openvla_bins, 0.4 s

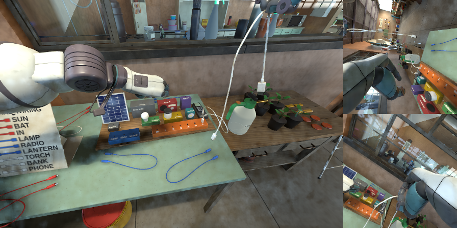R 195 -210 254, -6 53 85, -21 -84 51, 0, tips 24 49 134, 28 65 136, 9 56 79. L -53 -77 496, 15 5 99, -99 4 14, 11, tips 21 -36 153, 23 -80 155, 9 -54 93. Base. Camera 575, 0 -75 -66

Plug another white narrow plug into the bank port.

118 90 169 128 128 128 1 128 128 128 128 128 128 128 128 128 128 128 128 128 128 128 23 128 128 128 128 128 128 128 128 128 128 128 128
